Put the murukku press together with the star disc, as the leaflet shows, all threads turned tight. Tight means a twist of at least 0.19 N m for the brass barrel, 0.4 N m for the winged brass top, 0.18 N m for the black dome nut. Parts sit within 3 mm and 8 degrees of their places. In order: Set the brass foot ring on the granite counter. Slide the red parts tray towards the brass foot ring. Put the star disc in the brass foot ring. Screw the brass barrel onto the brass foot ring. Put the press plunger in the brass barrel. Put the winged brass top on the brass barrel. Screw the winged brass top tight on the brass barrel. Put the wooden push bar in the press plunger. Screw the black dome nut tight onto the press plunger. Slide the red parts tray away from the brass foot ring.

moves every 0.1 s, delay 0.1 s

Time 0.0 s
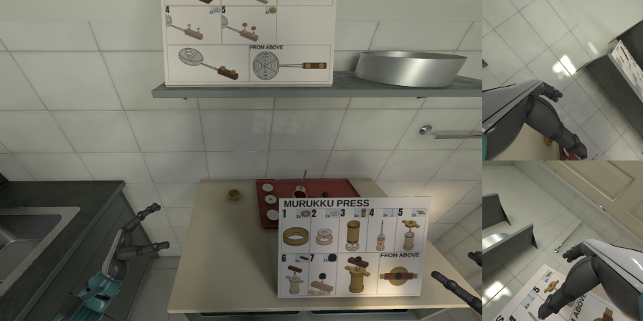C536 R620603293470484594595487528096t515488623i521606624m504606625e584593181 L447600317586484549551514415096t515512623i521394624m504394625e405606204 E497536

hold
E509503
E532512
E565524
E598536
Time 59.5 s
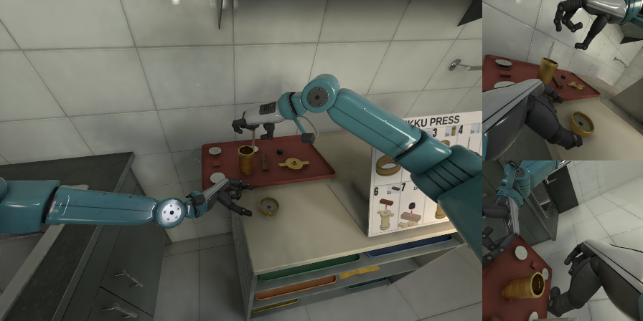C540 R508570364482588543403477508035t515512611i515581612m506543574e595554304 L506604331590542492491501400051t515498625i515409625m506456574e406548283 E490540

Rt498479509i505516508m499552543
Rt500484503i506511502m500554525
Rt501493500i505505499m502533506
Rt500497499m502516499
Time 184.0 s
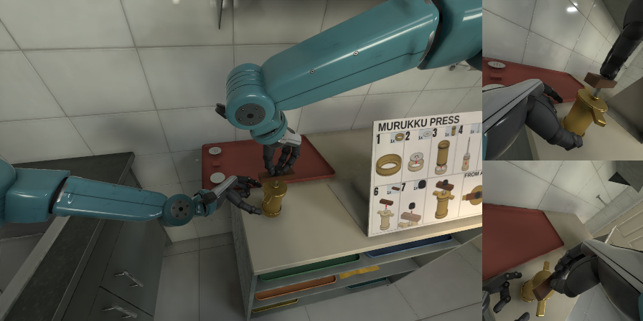C540 R523571329499600499584501554017t516530624i524560625m506562625e567497299 L512600329590542494493501400052t515499624i515407625m506457574e410544285 E490540

R500499500500443500500e551506490
R500500500500443500500
R500500499500443501500e556520486
R501500499499444501500
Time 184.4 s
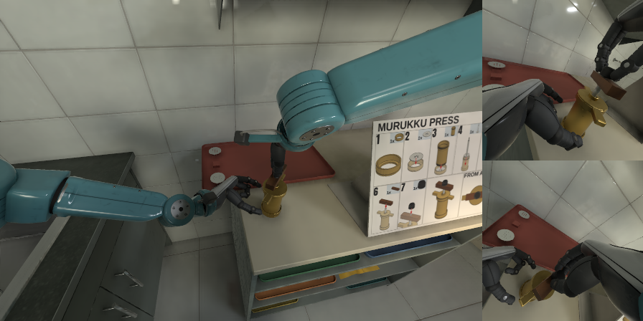C540 R523572329501600499507501600017t516530624i524561625m506562625e587499295 L512600329590542494493501400052t515499624i515407625m506457574e410544286 E490540

R501500499499447500500
R501500500500451500500e532524489
R501500500500453501500
R501500500499455501500
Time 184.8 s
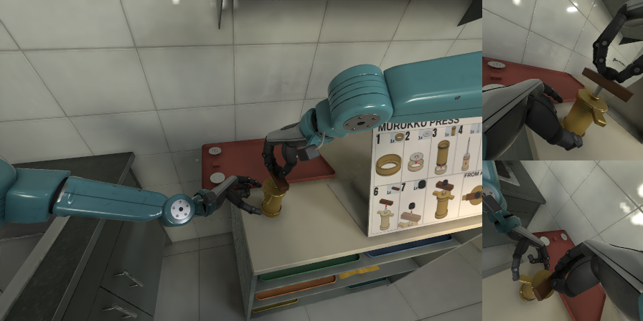C540 R523571329502600500443501582017t516530624i524561625m506562625e606509290 L512600329590542494493500400052t515499624i515407625m506457574e410544285 E490540

R501500501499456500500e508532508
R500500501500454500500e502542516
R501500500500451500500e493542520
R502500500500447500500
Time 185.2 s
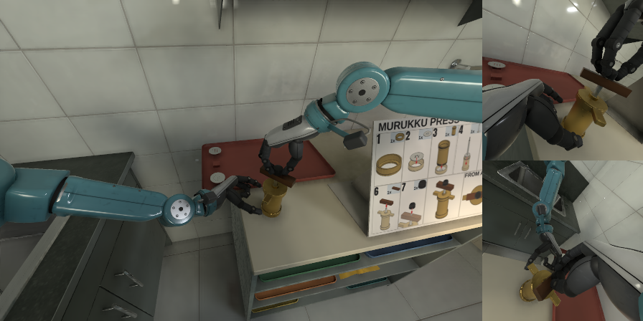C540 R523571329501600500403501522017t516530624i524561625m506562625e610522292 L512599329590542494493500400052t515499624i515407625m506457574e410544285 E490540

R501500500500444499500
R500500500500443499500
R500500500500442500500e457504526
R500500500500442499500e453498523
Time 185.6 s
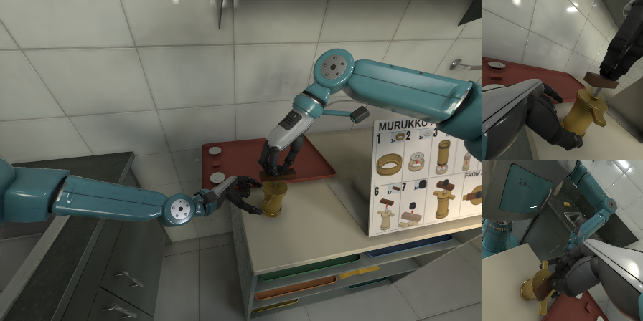C540 R524571329501600501416501446017t516530624i524561625m506562625e600531302 L512599329590542494493501400052t515499624i515407625m506457574e410543285 E490540

R500500501500443499500e450494520
R500503501500459499500
R500506501t500516495
R501506500501512498500
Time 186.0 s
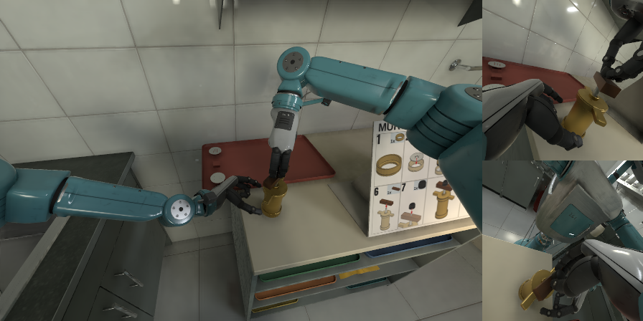C540 R523572329499600500468500405017t517530624i524561625m506562625e583531310 L512600329590542494493500400052t515499624i515407625m506457574e411544285 E490540

R500505500501538498500
R500505500501553498500
R500505500500558499500
R500505500500559500500e546497473
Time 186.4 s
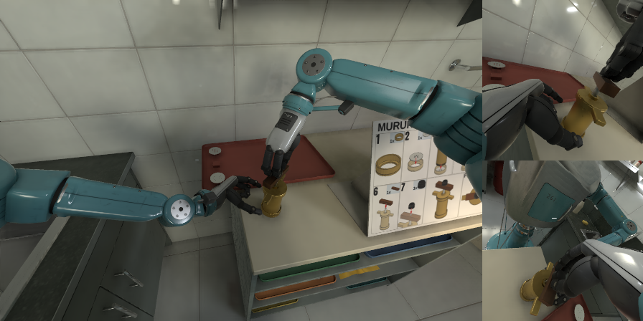C540 R523572329501600501424502435016t515530624i524560624m506562625e592532306 L512600329590542494493501400052t515499624i515407625m506457574e410544286 E490540

R500505500500559500500e540491472
R500505500500556500500e530487475
R500505500500552500500
R500505500500549501500
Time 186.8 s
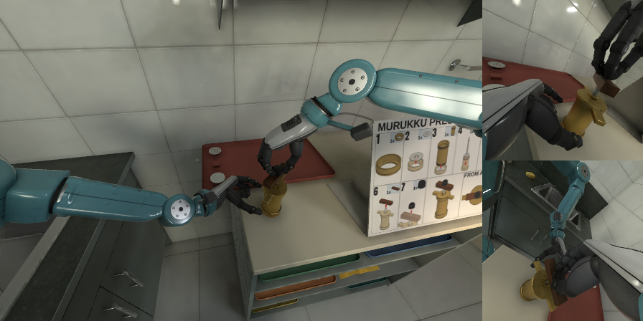C540 R523572329502600500400502501016t515530624i524560624m506562625e608528296 L512600329590542494493501400052t515499624i515407625m506457574e410544286 E490540

R500505500500548501500
R500505500500549500500
R500505500500550500500e487479504
R500505500500550500500e478477510
